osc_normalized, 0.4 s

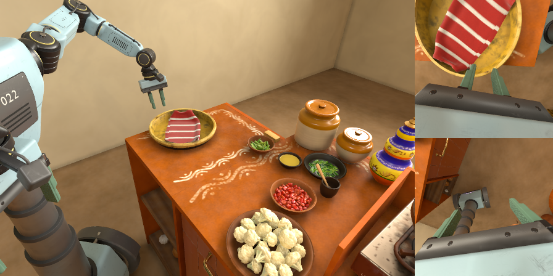R 331 -264 1148, 0 0 -100, 0 -100 0, 110. L 246 558 895, 19 -12 -97, -82 -57 -9, 35. Camera 631 -466 1486, -13 80 -59, 99 16 0

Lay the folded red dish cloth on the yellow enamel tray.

[0.000, 0.000, 0.000, 0.000, 0.000, 0.000, -1.00, -0.188, -0.206, -0.121, 0.310, -0.153, -0.643, 0.37]
